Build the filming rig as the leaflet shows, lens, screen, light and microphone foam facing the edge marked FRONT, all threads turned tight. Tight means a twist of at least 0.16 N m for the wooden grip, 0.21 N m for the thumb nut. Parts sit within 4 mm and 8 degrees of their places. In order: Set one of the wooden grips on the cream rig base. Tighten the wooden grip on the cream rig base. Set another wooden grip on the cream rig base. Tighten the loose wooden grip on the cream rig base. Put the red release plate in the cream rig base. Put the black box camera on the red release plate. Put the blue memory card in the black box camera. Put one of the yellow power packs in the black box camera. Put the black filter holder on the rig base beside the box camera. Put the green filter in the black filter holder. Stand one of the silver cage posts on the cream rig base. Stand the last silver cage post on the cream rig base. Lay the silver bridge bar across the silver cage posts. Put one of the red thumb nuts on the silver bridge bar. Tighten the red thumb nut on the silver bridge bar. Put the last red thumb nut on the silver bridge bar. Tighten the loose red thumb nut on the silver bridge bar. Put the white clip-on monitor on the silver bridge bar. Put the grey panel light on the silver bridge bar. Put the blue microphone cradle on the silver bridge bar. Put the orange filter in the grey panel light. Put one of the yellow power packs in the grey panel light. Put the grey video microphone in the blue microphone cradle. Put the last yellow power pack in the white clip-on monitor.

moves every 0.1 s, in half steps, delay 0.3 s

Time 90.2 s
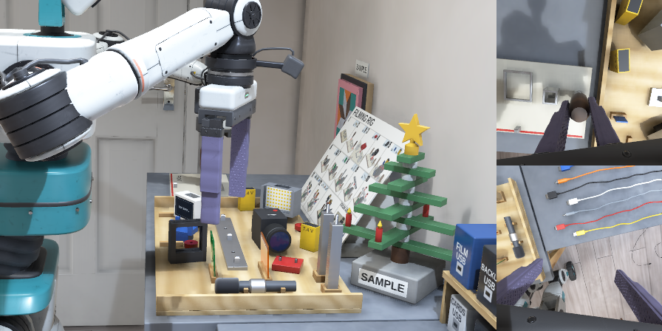C514 R496576486500600500477500403128e448536436 L483620685500600500522500402033e410541703

L500500500
L501500502500498500500
L500502500500484500500
L500502500500466500500
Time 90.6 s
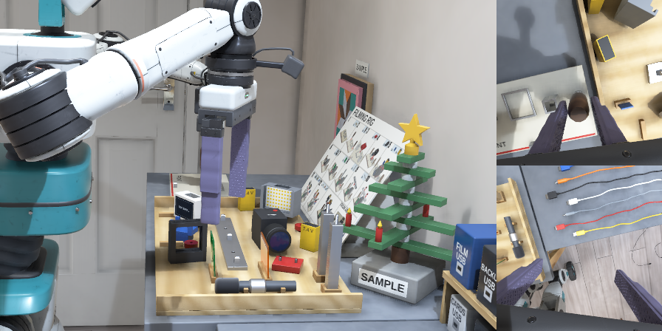C514 R496576486500600500477500403128e448536436 L482620685500600500505500400043e410541703

L500500500500436500500e502492499
L500500500500410500500
L500498500500400500500
L500500500500398500500
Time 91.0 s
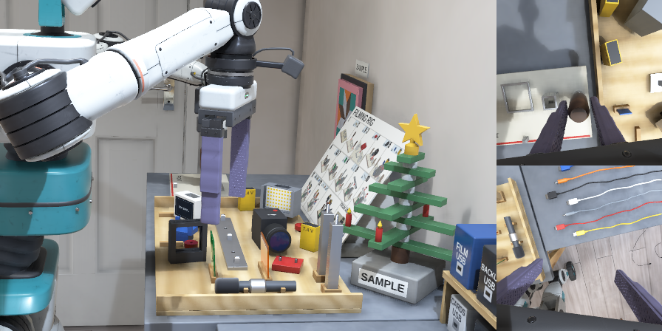C514 R496576486500600500477500403128e448536436 L483620685500600500524500403041e410541703

L500500500500396500500
L500500500500396500500
L500500500500396500500e500496500
L500500500500398500500
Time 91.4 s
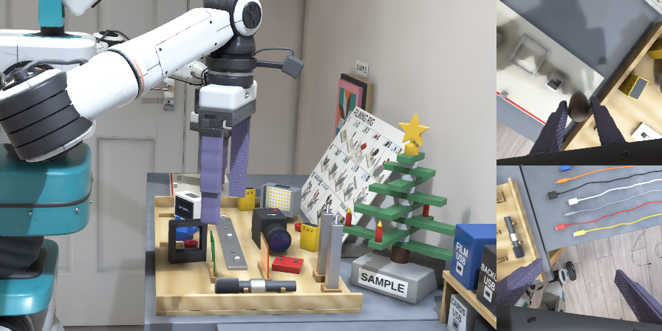C514 R496576486500600500477500403128e448536436 L483620685500600500589500455041e411541703

L500500500500398500500
L500502500500396500500
L500500500500396500500e497494500
L500500500500398500500
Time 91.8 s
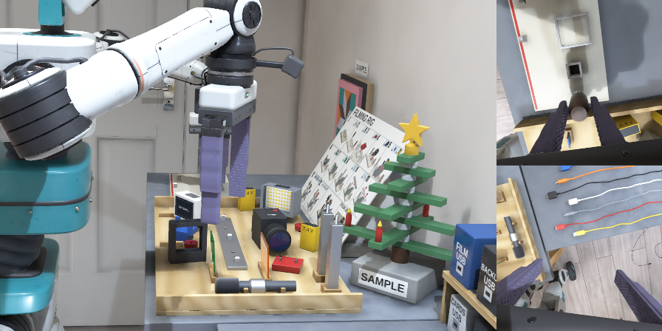C514 R496576486500600500477500403128e447536436 L483620685500600500598500521041e411540703

L500498500500398500500
L500500500500398500500
L500500500500396500500
L500500500500396500500
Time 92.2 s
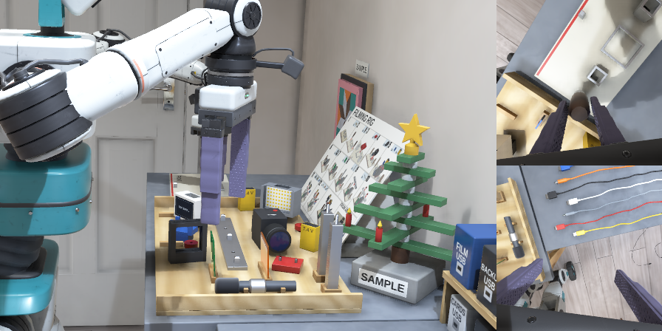C514 R496576486500600500477500403128e448536436 L483620685500600500554500584041e411540703

L500500500500398500500e502492499
L500500500500398500500
L500500500500398500500
L500500500501396502500
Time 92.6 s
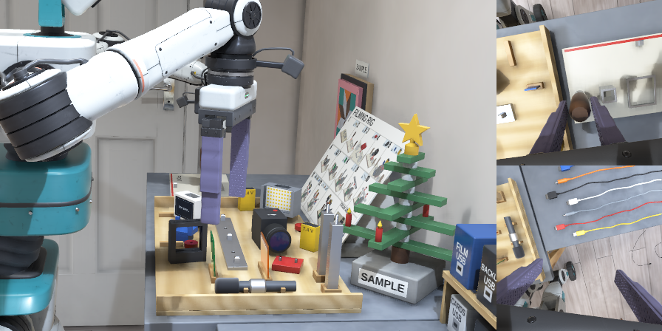C514 R496576486500600500477500403128e448536436 L482620685500600499469501595041e411540703

L500500500501396502500
L500500500500400500500
L500500500500416500500
L500500500500434500480e502492499
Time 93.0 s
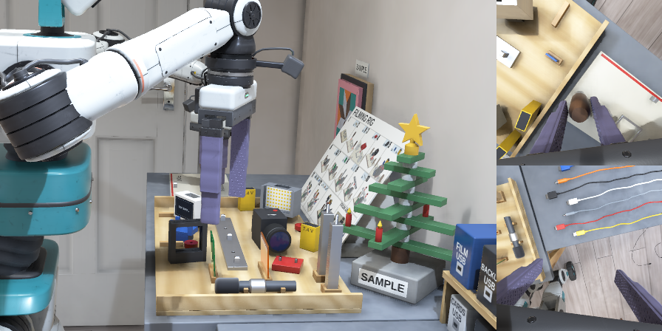C514 R496576486500600500477500403128e448536436 L483620685500600500411500545041e411540703

L500500500500460500500
L500500500500484500500
hold
hold
